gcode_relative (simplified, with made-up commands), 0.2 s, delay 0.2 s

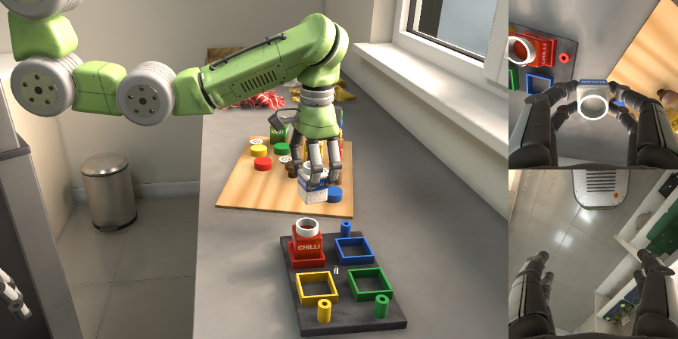R 383 -68 137, 0 0 -100, 0 100 0, 126, tips 18 -74 147, 18 74 147, -18 74 147, -18 -74 147. L 372 534 116, -1 0 -100, -93 37 1, 40, tips 18 28 146, 18 -28 146, -18 -28 146, -18 28 146. Base. Camera 869 -15 508, -69 56 -46, 64 77 -2

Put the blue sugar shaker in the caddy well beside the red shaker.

T2 G91 G1 X44.7 Y-8.5 Z-2.2 A0.5 B-0.2 C-4.5 S25.6
